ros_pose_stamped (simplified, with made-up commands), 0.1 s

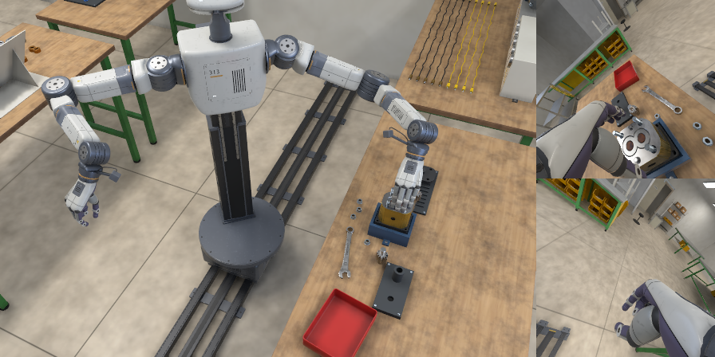R 474 -531 217, 0 0 -100, 65 -76 0, 12, tips 15 28 124, 15 66 125, 6 43 74, -10 40 66, -22 39 60. L 624 455 186, 0 0 -100, -78 63 0, 96, tips 15 10 123, 21 -103 125, 4 -104 126, -13 -105 122, -28 -102 104. Base. Camera 1525 -187 1372, -67 15 -73, 25 97 -3
right_pose: {position: {x: 0.4743, y: -0.5306, z: 0.2170}, orientation: {x: -0.938, y: -0.347, z: 0.002, w: 0.000}}
right_gripper: {position: 0.0116}
right_thumb: {thumb_x: 0.0148, thumb_y: 0.0282, thumb_z: 0.1241}
right_index: {index_x: 0.0153, index_y: 0.0664, index_z: 0.1253}
right_middle: {middle_x: 0.0064, middle_y: 0.0430, middle_z: 0.0739}
right_ring: {ring_x: -0.0098, ring_y: 0.0401, ring_z: 0.0656}
right_little: {little_x: -0.0216, little_y: 0.0390, little_z: 0.0596}
left_pose: {position: {x: 0.6243, y: 0.4549, z: 0.1859}, orientation: {x: 0.432, y: -0.902, z: 0.001, w: 0.000}}
left_gripper: {position: 0.0960}
left_thumb: {thumb_x: 0.0151, thumb_y: 0.0097, thumb_z: 0.1235}
left_index: {index_x: 0.0208, index_y: -0.1032, index_z: 0.1251}
left_middle: {middle_x: 0.0041, middle_y: -0.1036, middle_z: 0.1257}
left_ring: {ring_x: -0.0126, ring_y: -0.1046, ring_z: 0.1216}
left_little: {little_x: -0.0279, little_y: -0.1016, little_z: 0.1038}
base: {forward: 0.0000, left: 0.0000, turn_left: 0.000}

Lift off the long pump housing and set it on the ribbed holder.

right_pose: {position: {x: 0.4735, y: -0.5302, z: 0.2176}, orientation: {x: -0.938, y: -0.347, z: 0.001, w: 0.000}}
right_thumb: {thumb_x: 0.0149, thumb_y: 0.0280, thumb_z: 0.1241}
right_index: {index_x: 0.0152, index_y: 0.0652, index_z: 0.1253}
right_middle: {middle_x: 0.0061, middle_y: 0.0432, middle_z: 0.0736}
right_ring: {ring_x: -0.0099, ring_y: 0.0404, ring_z: 0.0649}
right_little: {little_x: -0.0214, little_y: 0.0390, little_z: 0.0597}
left_pose: {position: {x: 0.6249, y: 0.4543, z: 0.1788}, orientation: {x: 0.432, y: -0.902, z: 0.002, w: -0.002}}
left_thumb: {thumb_x: 0.0150, thumb_y: 0.0098, thumb_z: 0.1235}
left_index: {index_x: 0.0208, index_y: -0.1034, index_z: 0.1248}
left_middle: {middle_x: 0.0041, middle_y: -0.1035, middle_z: 0.1257}
left_ring: {ring_x: -0.0125, ring_y: -0.1045, ring_z: 0.1216}
left_little: {little_x: -0.0282, little_y: -0.1030, little_z: 0.1030}
base: {forward: -0.0001, left: 0.0000, turn_left: 0.000}
